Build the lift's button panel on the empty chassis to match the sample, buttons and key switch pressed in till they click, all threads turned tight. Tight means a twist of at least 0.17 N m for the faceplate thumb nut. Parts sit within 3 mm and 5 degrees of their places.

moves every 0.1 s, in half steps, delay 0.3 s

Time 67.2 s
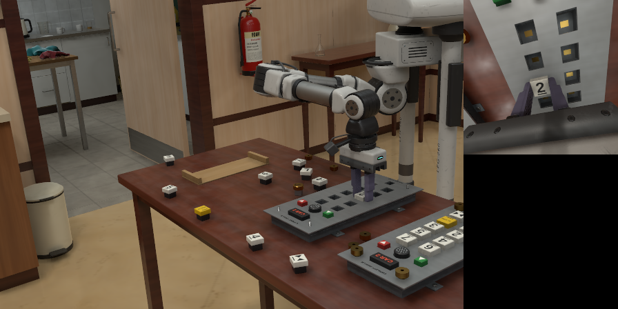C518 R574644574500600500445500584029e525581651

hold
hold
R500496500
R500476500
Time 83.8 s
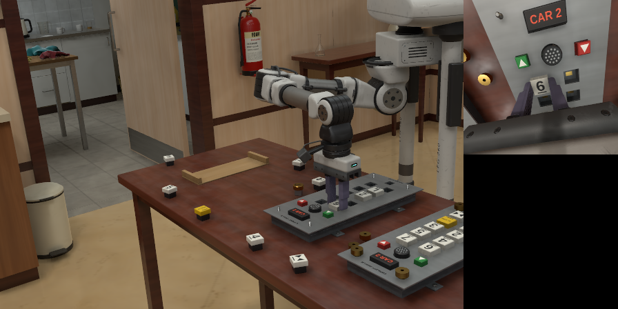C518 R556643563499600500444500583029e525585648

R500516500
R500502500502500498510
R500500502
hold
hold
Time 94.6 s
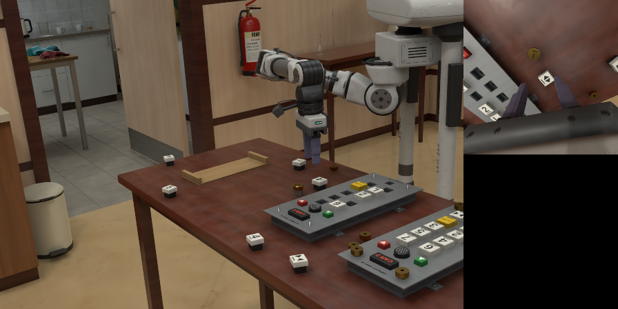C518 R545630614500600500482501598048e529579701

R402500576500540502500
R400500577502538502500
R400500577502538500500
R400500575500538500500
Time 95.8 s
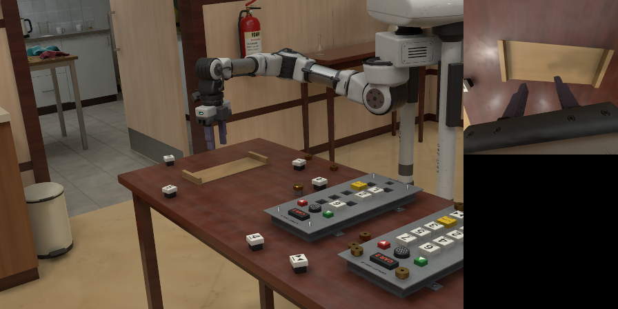C518 R480630663501600500564499577048e543584728

R400502573502540502500
R402502570500538502500
R413512562500532502500
R430526548502526502500
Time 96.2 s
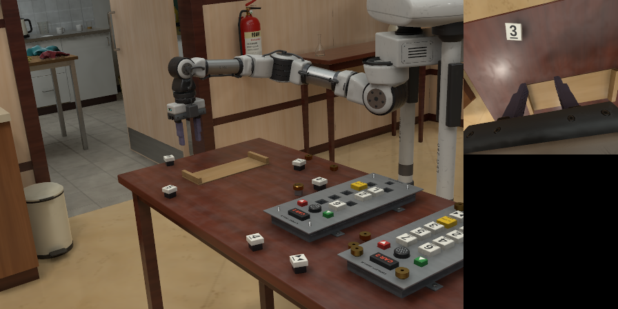C518 R458630680501600500583499555048e539585722

R458540526502516502500
R483542507
R494528499
hold
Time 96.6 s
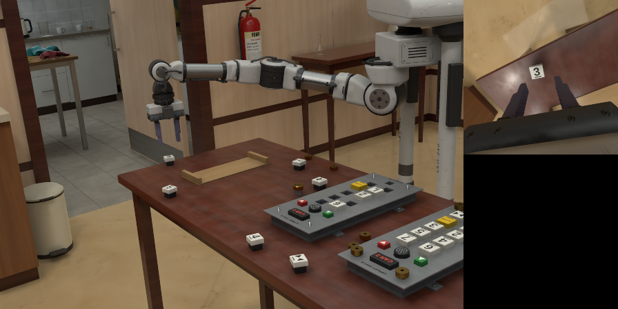C518 R441634692501600500594499534048e530587709

hold
R500500498500500500500
hold
R500504500
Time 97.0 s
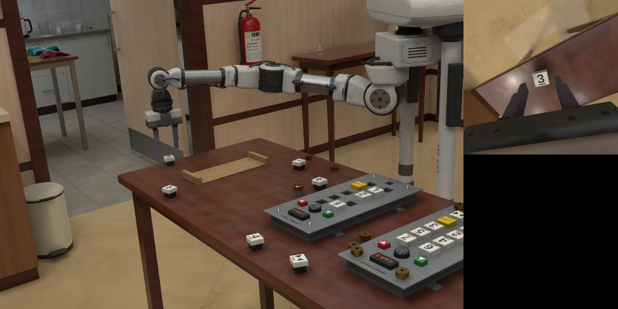C518 R440639693500600500594500534048e529590707

R500516498
R502532498
R502536500
R500532500
R500518498
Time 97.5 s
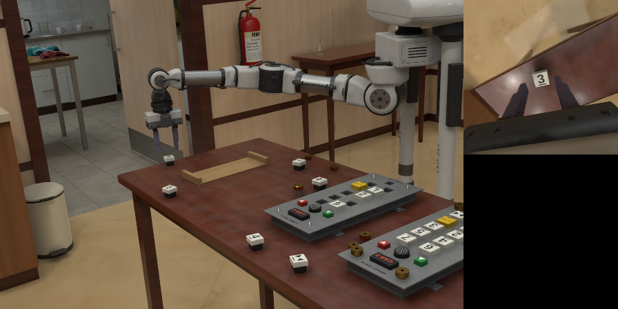C518 R440640692500600500594500534048e529591708

hold
hold
R500500502500500500474
hold
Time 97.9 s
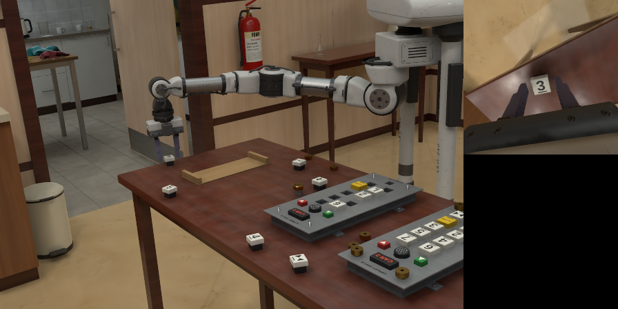C518 R440647692500600500594500534048e529594709

hold
hold
hold
hold
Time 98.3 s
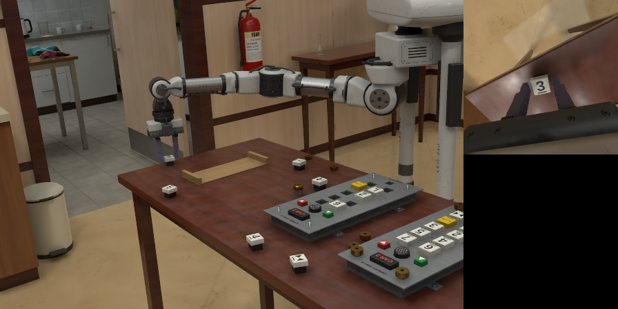C518 R440647692500600500594500534040e529594709

hold
R500500500500500500504
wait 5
R500470500
R504440498500498500500
R520422480500490500500
R545426460500482500500
R571452440500472500500
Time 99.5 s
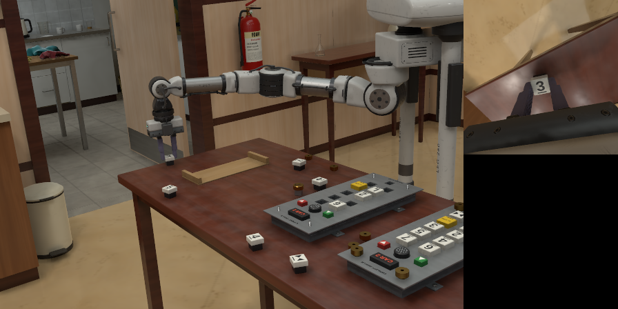C518 R440645693500600500594500534029e529593709

R590482422500462498500
R599498413498458498500
R601500411498458498500
R601500411500458498500
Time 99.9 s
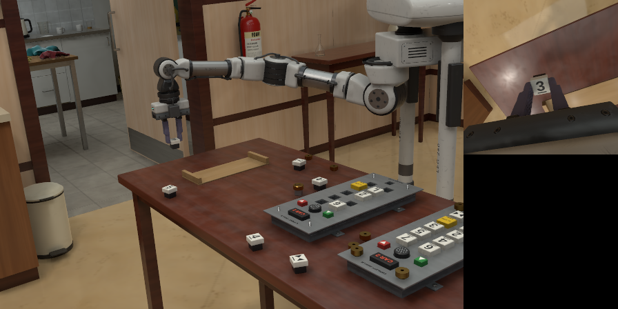C518 R449630685499600501589500546029e534585715

R601500411500458498500
R601500411498458498500
R601500411498458498500
R601500411500456498500
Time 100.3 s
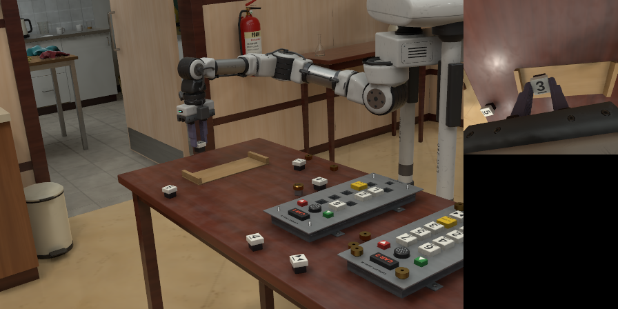C518 R471630666499600501571500571029e541584724

R601502409500456498500
R601502409498458498500
R601500409498458498500
R599500411500458500500
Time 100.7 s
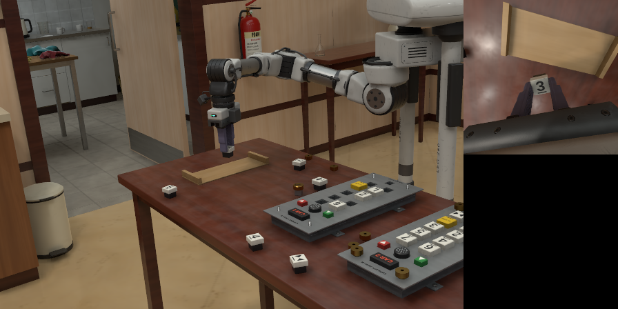C518 R493630648499600501545500589029e541583725

R599500411500458500500
R601500411500458498500
R601500411498458498500
R599500411498458498500
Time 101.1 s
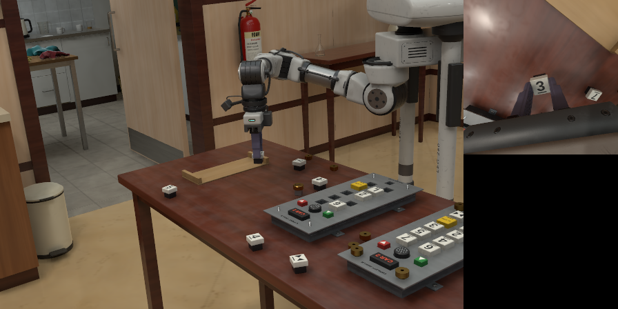C518 R515630629499600501515499599029e536582717

R599500413500458498500
R599500413500458500500
R597502414500458500500
R591504418500462498500
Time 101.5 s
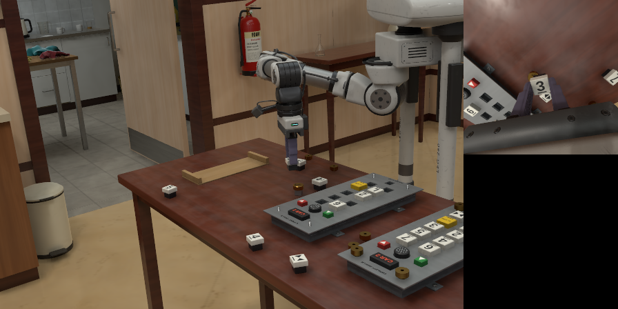C518 R537630611500600500484500599029e529580701

R582510427498466498490
R554526453498478498500
R524538478500490500500
R505528494500496500500
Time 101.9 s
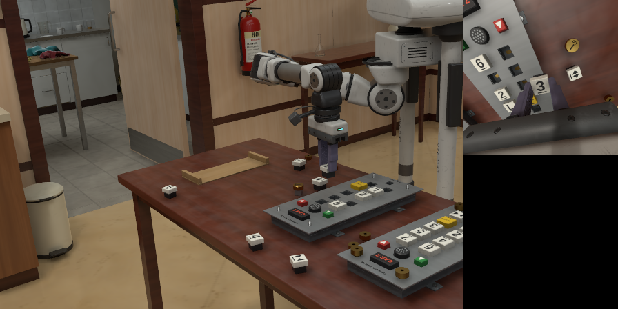C518 R558631592500600501454499589029e524578676

hold
hold
hold
R500500500
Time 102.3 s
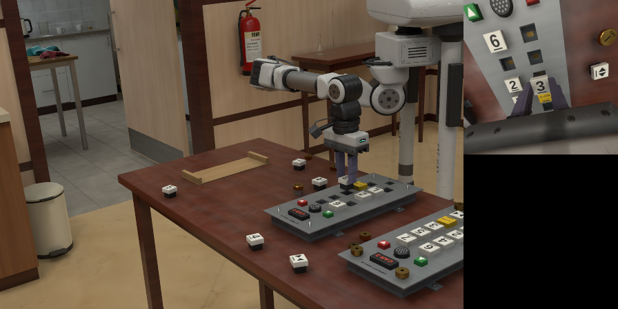C518 R566637586500600501445499583029e523580666

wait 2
R500506500
R498510500
R500514500
R500514500
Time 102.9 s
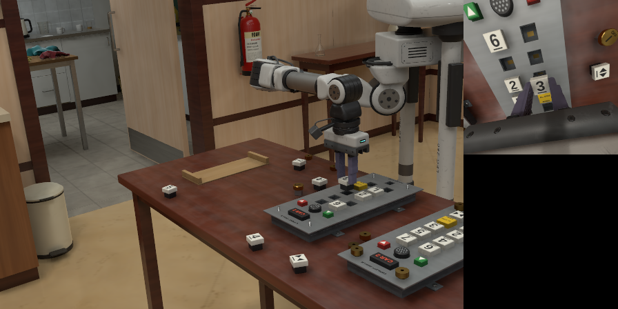C518 R566637586500600500445500583029e523580666

R500516500
R500518500
R500518500
R500520500
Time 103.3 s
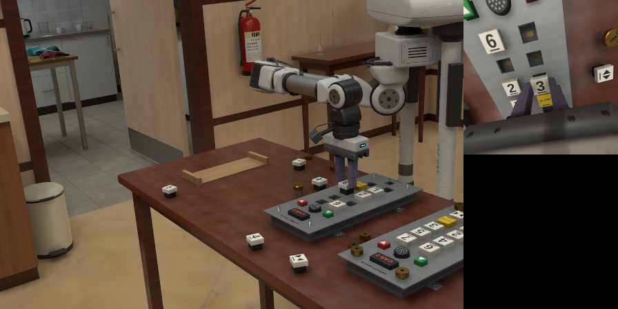C518 R566640586500600501445499583029e523581666

R500520500
R500522500
R500526500
R500530500
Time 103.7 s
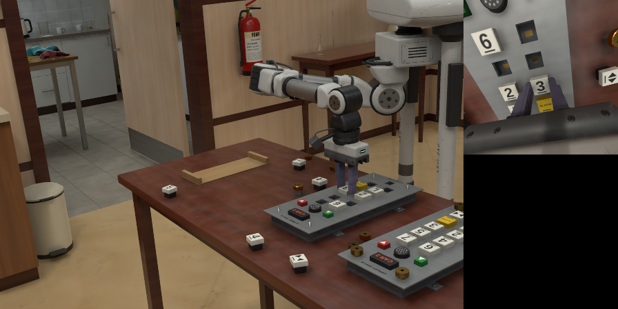C518 R566643586500600500445500583029e523583666

hold
R500528500
R500526500500500498500
hold
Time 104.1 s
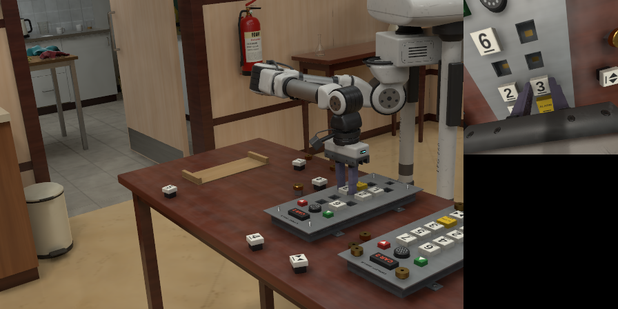C518 R566644586499600500445500583030e522583666

R500524500
R500514500
R500502500502500500510
R500500500
hold
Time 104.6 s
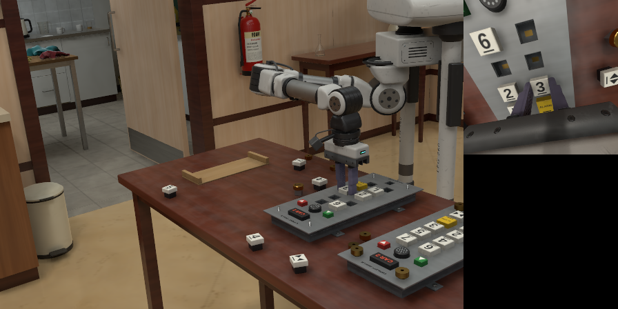C518 R566644586500600500445500583029e522584666

hold
hold
hold
R500496500
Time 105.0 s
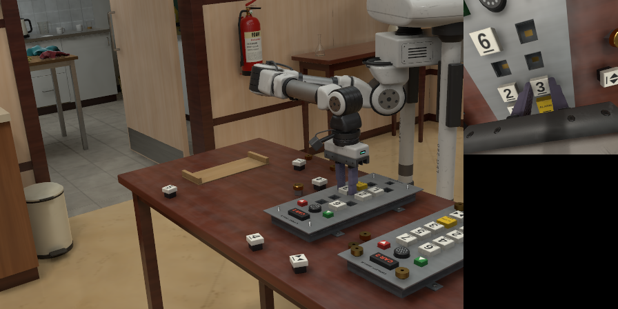C518 R566644586500600500445500583032e522583666

R500472500
R498448504500504500509
R492438519500528500500
R483444536500554500500
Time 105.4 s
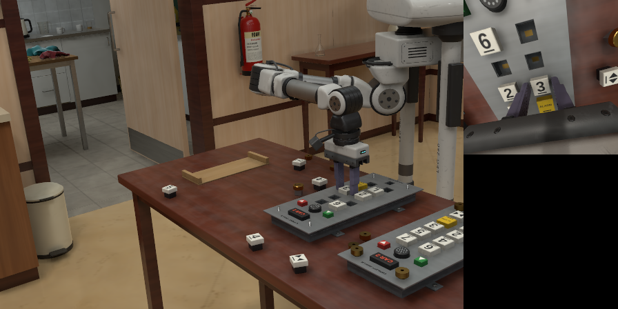C518 R566643586500600501445499583039e523583666

R478466550500572500500
R477488556500582500500
R475500558500588500500e516484575
R475502558500588500500e510508573
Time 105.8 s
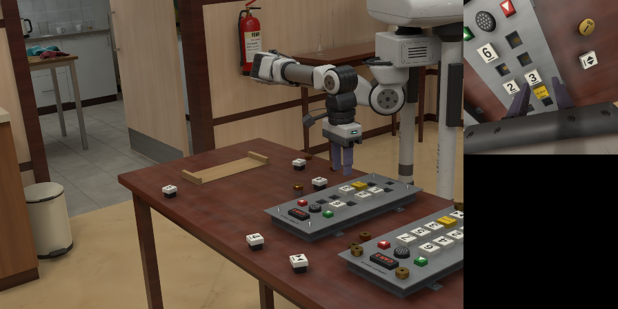C518 R564631591500600500469500595046e524576672

R473500556500588500500e514506571
R475502556500586500500e526486570
R478512552502578500500
R482524544502566500500
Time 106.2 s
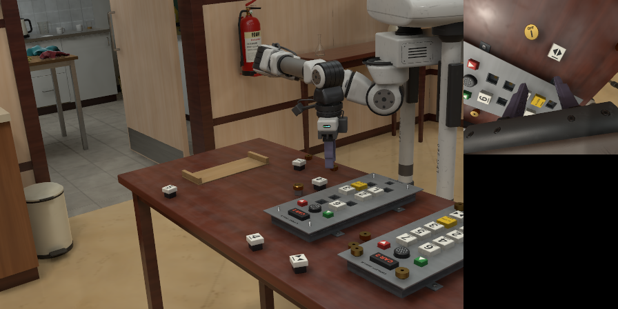C518 R558630604500600500533500594048e527573688

R488538525500540500500
R495544510500516500500
R500530502
hold
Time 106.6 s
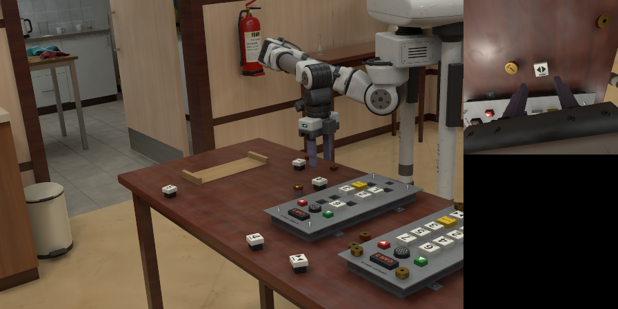C518 R554633613500600500574500567048e532571702

hold
hold
R498520502
R499538506
R501540506
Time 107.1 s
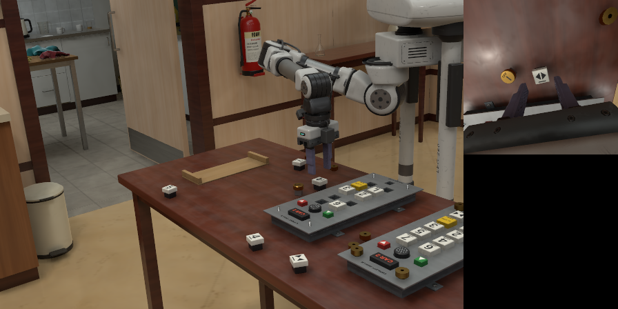C518 R553639614500600500579500561048e532572703

R500532504
R500518500
R500506500
hold
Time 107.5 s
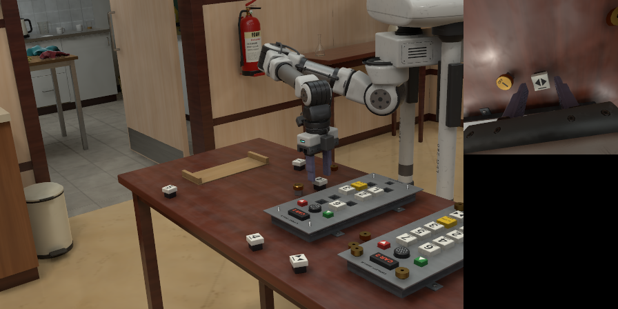C518 R553645615500600500579500561048e531575703

R500500500500500500474
hold
hold
hold
hold
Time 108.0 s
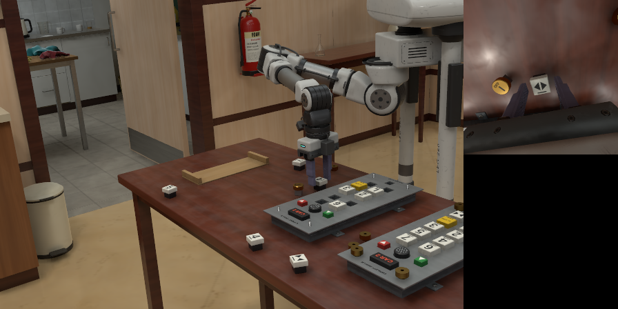C518 R553647615500600500579500561048e531576703

hold
hold
R500500500500500500504
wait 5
R500472500
R502442498500498500500
R515424489500482500500
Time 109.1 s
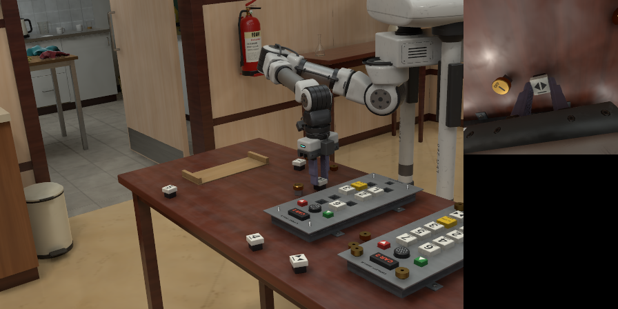C518 R553647615500600500579500561029e531576703

R534422473500462500500
R554450455500438500500
R571482442500420500500
R577500437500412500500
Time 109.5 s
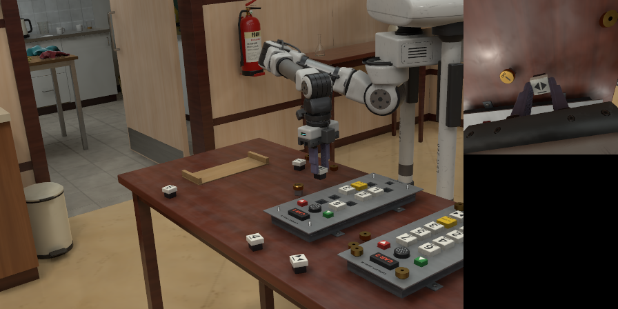C518 R554637614500600500576500566029e532572703

R579502437500410498500
R579500439500412498500
R577500439500414500500
R573504440500418500500
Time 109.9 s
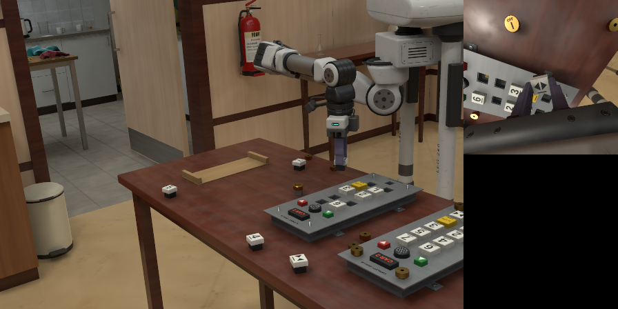C518 R568630603499600500530500595029e527572685

R566512448500426498490
R543528466500450498500
R521540484498476500500
R506528496498492500500
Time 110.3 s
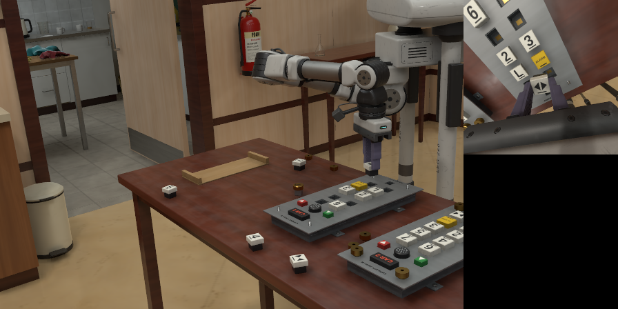C518 R585631590500600501466499594029e525575659

hold
R500500500
hold
hold
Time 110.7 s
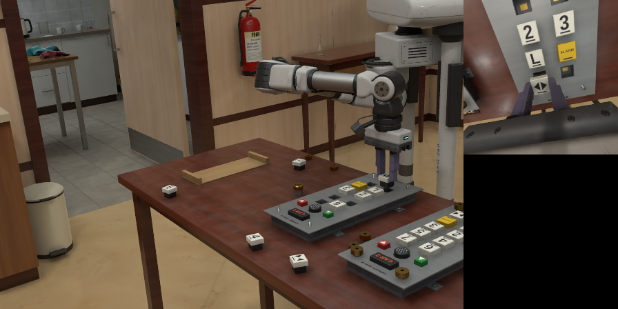C518 R592637586500600500444500583029e526579649

hold
R500504500
R500510502
R500512502
R500514500
R500516500
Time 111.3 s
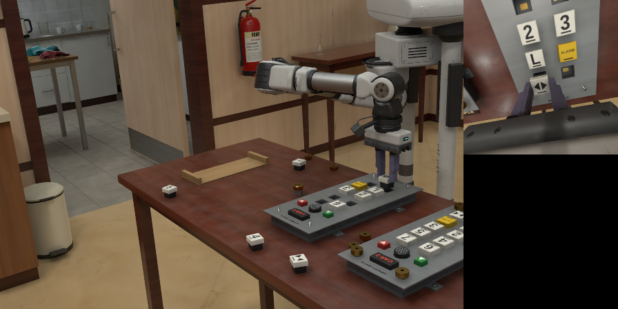C518 R592638586500600500445500583029e526579649

R500518500
R500518500
R500520500
R500520500
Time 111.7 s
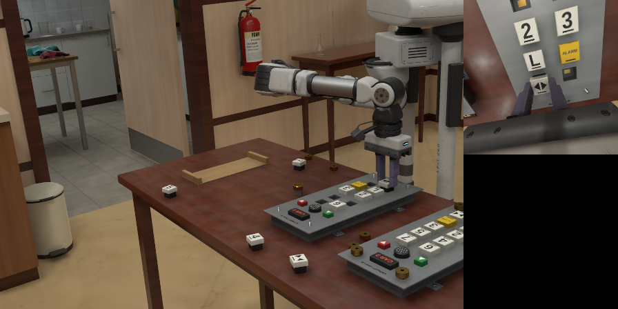C518 R592641586500600500445500583029e526581649

R500522500
R500528500
R500530500
R500530500
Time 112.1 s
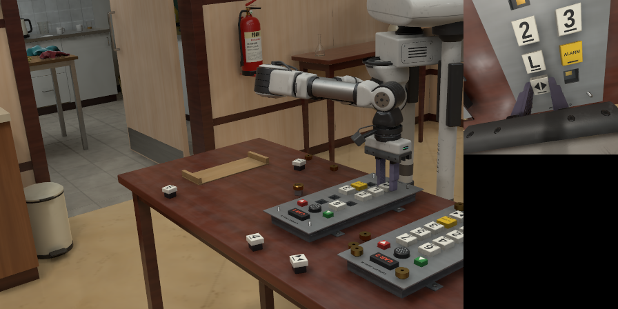C518 R592643586499600500445500583029e525582649

hold
hold
hold
R500512500
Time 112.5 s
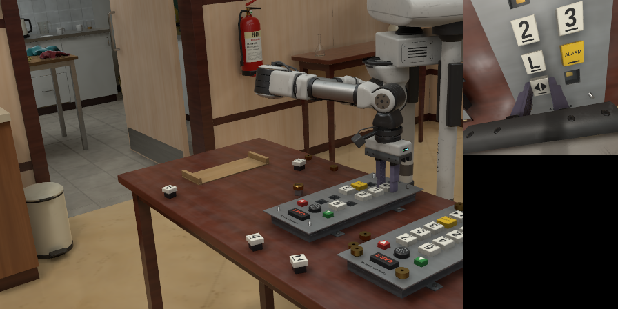C518 R592644586499600500445500583029e525582649

R500502500502500498510
R500500500
R500500500500500500500
hold
hold
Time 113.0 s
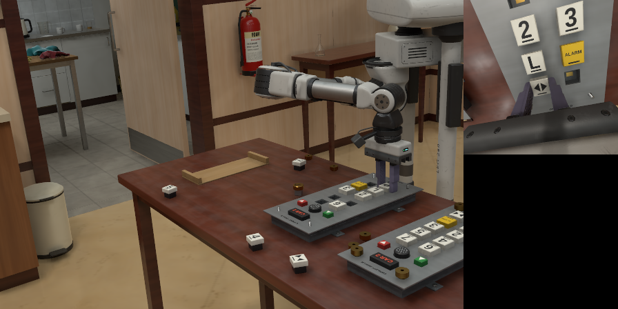C518 R592644586500600500445500583029e525582649

hold
R500496502
R500472500
R494448501500504500509
